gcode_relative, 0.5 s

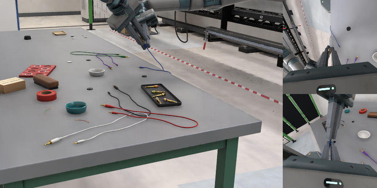R 696 -62 102, -27 82 -51, 90 3 -43, 7. L 706 -35 126, -34 -59 -74, 55 51 -66, 14. Base. Camera 447 1376 387, 17 -93 -32, -98 -18 1

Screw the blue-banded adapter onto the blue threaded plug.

T1 G91 G1 X0.0 Y0.0 Z0.0 A0.0 B0.0 C0.0 S0.2
T2 G91 G1 X0.0 Y0.0 Z0.0 A0.3 B-0.1 C0.1 S7.9
